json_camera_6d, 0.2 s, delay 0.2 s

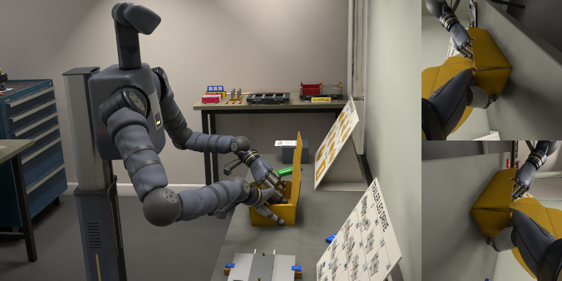R 221 249 1670, 74 66 14, 9 -30 95, 7, tips 15 35 124, 21 57 124, 4 57 126, -13 57 122, -28 57 109. L 237 185 1872, 75 65 11, 8 -26 96, 6, tips 14 -41 124, 21 -62 125, 4 -63 124, -12 -63 121, -27 -63 109. Base. Camera 736, -6 -96 -28
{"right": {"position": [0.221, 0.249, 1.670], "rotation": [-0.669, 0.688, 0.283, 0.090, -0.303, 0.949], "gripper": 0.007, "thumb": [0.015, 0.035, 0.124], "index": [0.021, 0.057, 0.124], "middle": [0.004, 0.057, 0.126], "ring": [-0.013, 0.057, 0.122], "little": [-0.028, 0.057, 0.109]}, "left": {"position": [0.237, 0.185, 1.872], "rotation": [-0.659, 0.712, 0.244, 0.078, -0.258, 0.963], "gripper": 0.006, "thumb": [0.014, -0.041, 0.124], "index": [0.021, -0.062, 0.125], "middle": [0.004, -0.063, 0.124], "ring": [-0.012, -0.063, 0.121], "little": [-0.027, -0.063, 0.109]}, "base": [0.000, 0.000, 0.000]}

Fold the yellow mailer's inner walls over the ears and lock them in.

{"right": {"position": [0.227, 0.261, 1.667], "rotation": [-0.620, 0.732, 0.282, 0.080, -0.299, 0.951], "gripper": 0.015, "thumb": [0.015, 0.031, 0.125], "index": [0.021, 0.060, 0.124], "middle": [0.004, 0.062, 0.126], "ring": [-0.013, 0.061, 0.122], "little": [-0.028, 0.061, 0.109]}, "left": {"position": [0.242, 0.198, 1.877], "rotation": [-0.650, 0.717, 0.252, 0.086, -0.260, 0.962], "gripper": 0.008, "thumb": [0.015, -0.041, 0.123], "index": [0.021, -0.063, 0.125], "middle": [0.004, -0.064, 0.124], "ring": [-0.012, -0.063, 0.121], "little": [-0.027, -0.065, 0.109]}, "base": [0.000, 0.000, 0.000]}
